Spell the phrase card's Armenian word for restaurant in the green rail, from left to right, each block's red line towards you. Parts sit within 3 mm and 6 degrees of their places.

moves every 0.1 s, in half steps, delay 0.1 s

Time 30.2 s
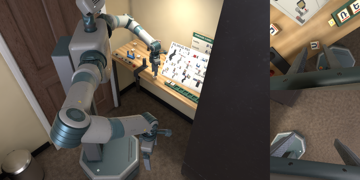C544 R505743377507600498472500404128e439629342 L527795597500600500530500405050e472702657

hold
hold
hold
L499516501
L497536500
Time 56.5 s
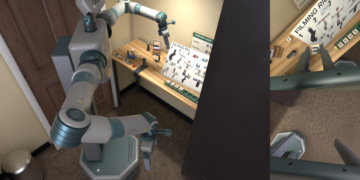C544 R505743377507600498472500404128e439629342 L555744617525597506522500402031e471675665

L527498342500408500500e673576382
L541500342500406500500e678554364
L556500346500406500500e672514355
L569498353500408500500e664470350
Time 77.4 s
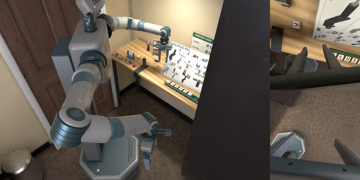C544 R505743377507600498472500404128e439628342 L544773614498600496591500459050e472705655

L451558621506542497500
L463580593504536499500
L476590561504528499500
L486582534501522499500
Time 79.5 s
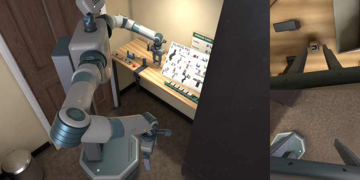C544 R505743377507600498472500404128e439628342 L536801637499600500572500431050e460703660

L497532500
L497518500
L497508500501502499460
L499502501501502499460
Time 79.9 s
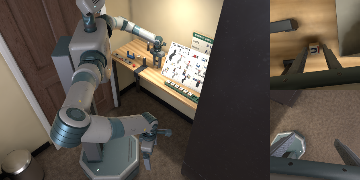C544 R505743377507600498472500404128e439628342 L536807636500600500572500431050e460707658

L499500501500500500468
hold
L499496501
L497480500
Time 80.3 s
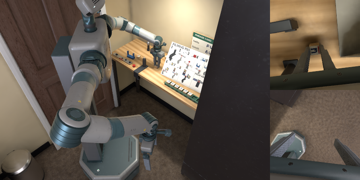C544 R505743377507600498472500404128e439628342 L536807636500600500572500431031e460707658

L499454499501502499500
L501420487500508500500
L506396472500518500500
L513388439499528501500
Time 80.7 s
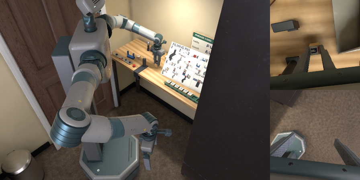C544 R505743377507600498472500404128e439628342 L536801636500600501571500430031e460704660

L520396404499538501500
L529426370499544501500
L535458350500550500500
L539482340500554500500
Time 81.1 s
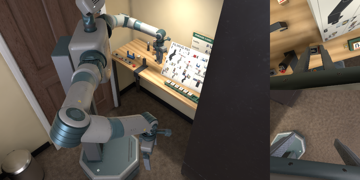C544 R505743377507600498472500404128e439628342 L539784623500600500556500417031e464701660

L544494339500558500500
L551496341500562500500
L559498343500564500500
L570498349499564499500
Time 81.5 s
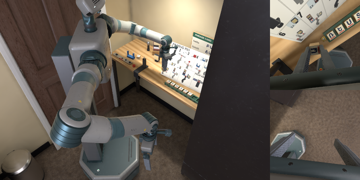C544 R505743377507600498472500404128e439628342 L548782592500600501521501402031e480713647

L580498353499564499500
L591498362499564499500e617512385
L600498368499564499500
L610498378499562499500
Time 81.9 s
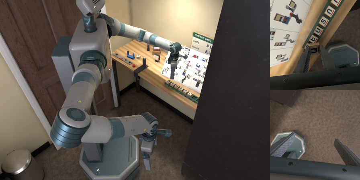C544 R505743377507600498472500404128e439628342 L562782567499600500483500401031e499719629

L615498383499560499500
L621500389500556497500
L622508393500554497500
L615530403500548497500
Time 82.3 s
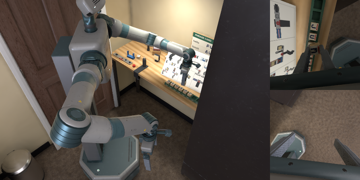C544 R505743377507600498472500404128e439628342 L580782549499600500453499412031e518716607

L602552416500540497500
L574574441499532496500
L547584465500524494500
L521578487
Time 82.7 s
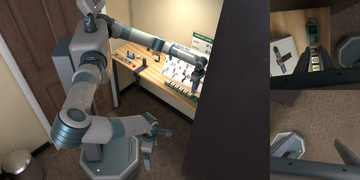C544 R505743376507600498472500404128e439628342 L599791533498600500431499428031e529712582

L506562497500506497500
L500538503
hold
hold
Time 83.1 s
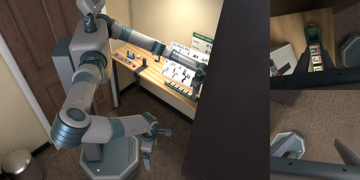C544 R505743377507600498472500404128e439628342 L601801532500600500428500431031e529714573

hold
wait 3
L496498504
hold
hold
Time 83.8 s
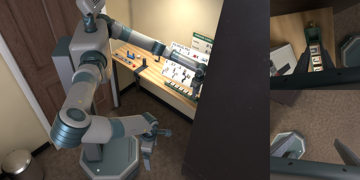C544 R505743377507600498472500404128e439628342 L601802532500600500428500431031e529714573

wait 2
L497500503
L497502503
L496508501
L496510501
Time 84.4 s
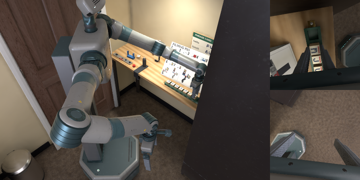C544 R505743377507600498472500404128e439628342 L601802532500600500428500431031e529714573

L497512500
L499512501
L499512501
L497512503
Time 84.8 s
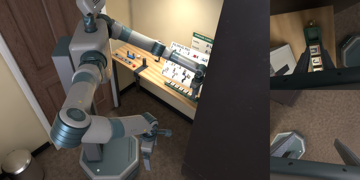C544 R505743377507600498472500404128e439628342 L601804532500600500428500431031e528715572

hold
hold
hold
hold
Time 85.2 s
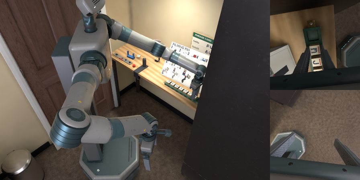C544 R505743377507600498472500404128e439628342 L601806532500600500428500431031e528715571

L499498501
hold
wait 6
L497498503500500500519
hold
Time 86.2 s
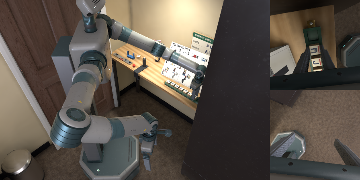C544 R505743377507600498472500404128e439628342 L601806532500600500428500431031e528715571

hold
hold
L497492500
L497476503
L496452504499500499500
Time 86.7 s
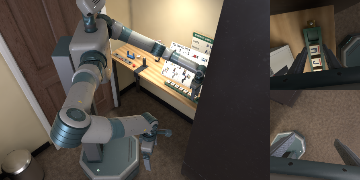C544 R505743377507600498472500404128e439628342 L601805532499600501428500431050e528715571

L494418508499504499500
L487390515499508499500
L473368535499514499500
L454368559497518500500
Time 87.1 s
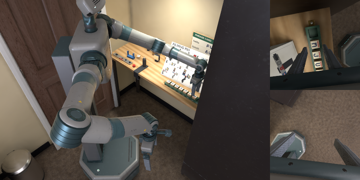C544 R505743377507600498472500404128e439628342 L600794533501600500427501432050e529713579

L433392591497520500500e471476641
L414426615497524500500e452484654
L403462632497526500500
L397484638496528501500
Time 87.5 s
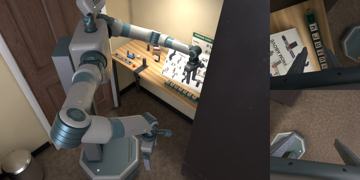C544 R505743377507600498472501404128e439628342 L589774548503600499418502442050e524709602

L394496641496528501500
L394500641496530501500
L394500641496532501500
L396500639496534501500
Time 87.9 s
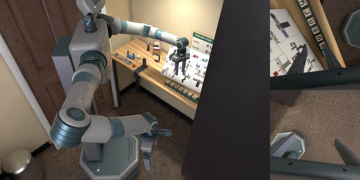C544 R505743377507600498472501404128e439628342 L572773571503600496410501457050e509708628

L394500641494534500500
L396500639494534500500
L396500639494534500500
L397498638496534501500
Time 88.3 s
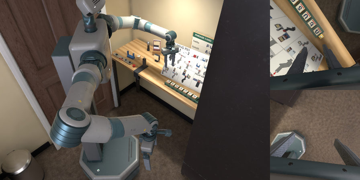C544 R505743377507600498472500404128e439628342 L555773595503600493403501476050e488701649

L399498639496534501500
L399498639494534500500
L397498638494534500500
L397498638494532500500
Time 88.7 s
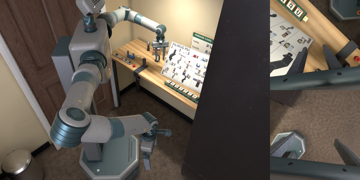C544 R505743377507600498472500404128e439628342 L538773618501599490400500496050e467688664

L397498638496532501500
L397498638496532501500
L397498638496530501500
L399498637496530501500
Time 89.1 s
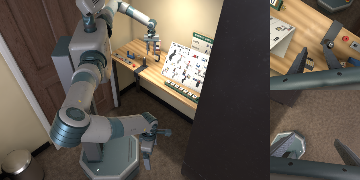C544 R505743377507600498472500404128e439628342 L520774642498599487401500515050e450670671

L399502637496528501500
L402514634497526503500
L410542622499522501500
L424568603499520501500
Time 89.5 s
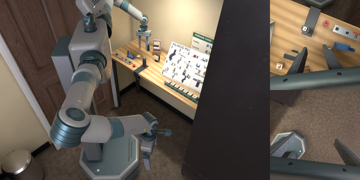C544 R505743377507600498472500404128e439628342 L503775665495599485405500530050e440656672

L446588570499518501500
L467592544500514500500
L484580521500510500500
L491560508
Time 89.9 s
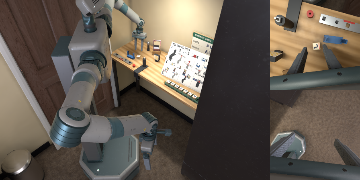C544 R505743377507600498472500404128e439629342 L495787676493598484408500539050e442661672

L494534503
hold
hold
L499498499
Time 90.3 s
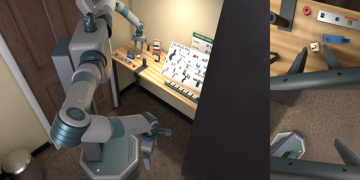C544 R505743377507600498472500404128e439629342 L494796678493598484409500541050e444667671

hold
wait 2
L500498497
L501498496
hold
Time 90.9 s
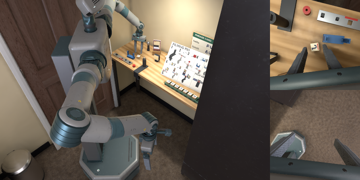C544 R505743377507600498472500404128e439629342 L494796678493598484409500541050e444667671

hold
hold
L499500499
L499510501
L499524504500502500500
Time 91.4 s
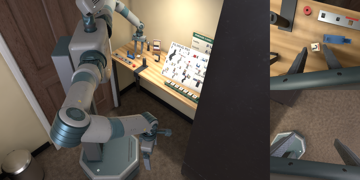C544 R505743377507600498472500404128e439629342 L494796677493598484409500541050e444667671

L500536506
L500540506
L499538501
L499534501
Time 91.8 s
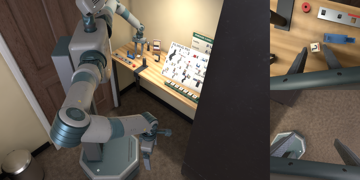C544 R505743377507600498472500404128e439629342 L495802678492598484409500542050e445671671

L499526499
L497518500
L497510500
L497506500
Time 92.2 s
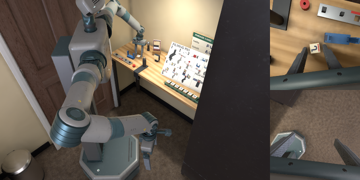C544 R505743377507600498472500404128e439629342 L495806678492598484409500542050e447676670

hold
hold
L499498499500500500460
L499498499500500500460
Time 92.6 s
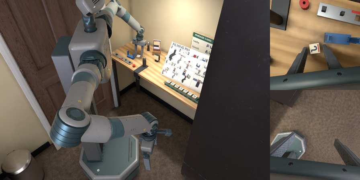C544 R505743377507600498472500404128e439629342 L495807678493598484409500542050e447676670

L499498499500500500460
L499498499501500499490
L499498499501500499490
L497498500500500500490
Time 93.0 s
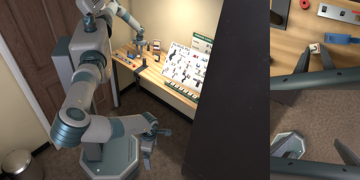C544 R505743377507600498472500404128e439629342 L495807678493598484409500542031e447676670

hold
hold
hold
hold
hold
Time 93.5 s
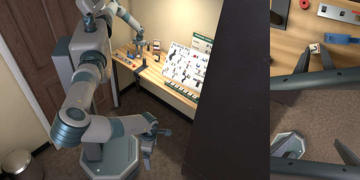C544 R505743377507600498472500404128e439629342 L495807678492598484409500542031e447676670

L499476499
L499452499
L501416499501498499500
L504390493500496500500
L513364482500492500500
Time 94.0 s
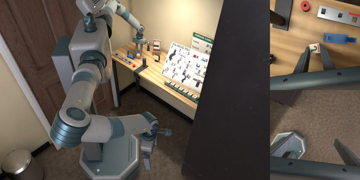C544 R505743377507600498472500404128e439629342 L495801678493599485409500542031e445671671

L526354466497488500500
L548366441497484500500
L571390418497480500500
L593430395499478501500
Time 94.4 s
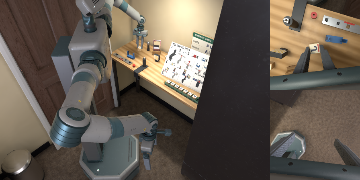C544 R505743377507600498472500404128e439629342 L499778674494599485407500536031e440655672

L604464383499478501500
L608488376500476500500
L611496376499474499500
L610498375499472499500e576594484
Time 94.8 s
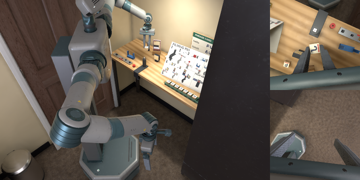C544 R505743377507600498472500404128e439629342 L516769655495598483403499523031e444662672

L610498375499472499500e586590477
L610498372501472499500
L608498371501470499500
L606498368501470499500
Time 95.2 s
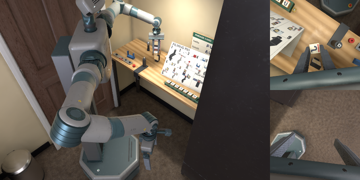C544 R505743377507600498472500404128e439628342 L532769637498598482400499509031e458677668

L603498368499468499500
L600498368499468499500
L597498365499468499500
L594498365501470499500
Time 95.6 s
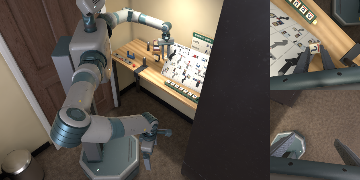C544 R505743377507600498472500404128e439628342 L553769612502598483401500489031e475691659

L593498363501470499500
L591498362501470499500
L590498361500468500500e608538396
L587498358499470499500e605530390
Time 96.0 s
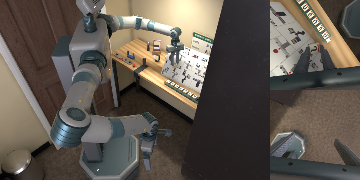C544 R505743377507600498472500404128e439628342 L570769589505599484404500471031e494701645

L586498356500470497500
L583496356500472497500
L582498358501472499500
L580500356501474499500
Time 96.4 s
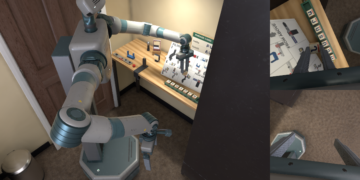C544 R505743377507600498472500404128e439628342 L585769564507599485411499454031e511706626

L580506356500474497500
L577528365500476497500
L570558377500478497500
L554592404500482497500
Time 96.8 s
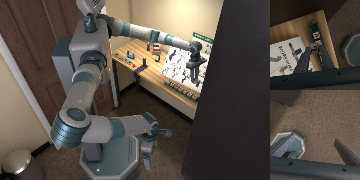C544 R505743377507600498472500404128e439628342 L597770543509599486418499443031e525708602

L539616434500484497500
L521620465500486497500
L510610485499488496500
L503588497
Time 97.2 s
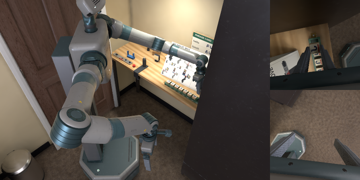C544 R505743377507600498472500404128e439628342 L607788525510599488426499433031e529712581

L497566503
L499538504
L497516503500500500500
L497504503
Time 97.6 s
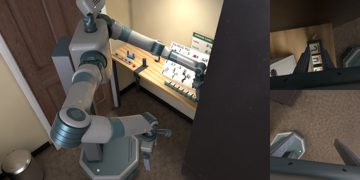C544 R505743377507600498472500404128e439628342 L608800525512598488428500431031e527717575

hold
hold
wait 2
L497498506
L496496507
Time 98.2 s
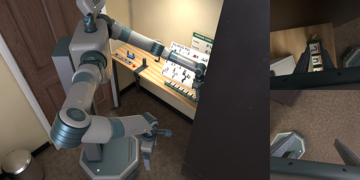C544 R505743377507600498472500404128e439628342 L608802525512598488428500431031e527717575

hold
hold
hold
hold
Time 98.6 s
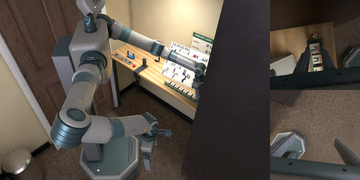C544 R505743377507600498472500404128e439628342 L608801525512599488428500431031e527717575

L497500500
L499502499
L497506500
L499508501
L497510503
L497512503
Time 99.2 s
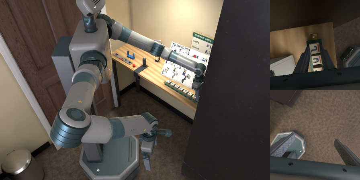C544 R505743377507600498472500404128e439628342 L608802525512598488428500431031e527717575

L497512503
L499512501
L499508501
hold
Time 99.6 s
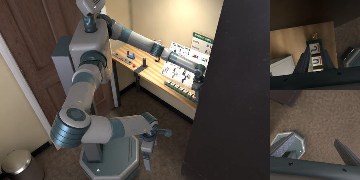C544 R505743377507600498472500404128e439628342 L608805525512598487428500431031e526718573

hold
L497500503500500500515
hold
hold
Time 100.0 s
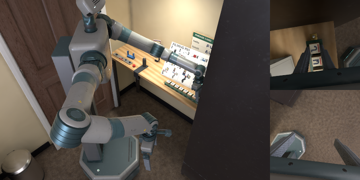C544 R505743377507600498472500404128e439628342 L608806525512599488428500431031e526718573

hold
L497496500
L496482501
L496466501500500500540e508484514
L493440507500500500540
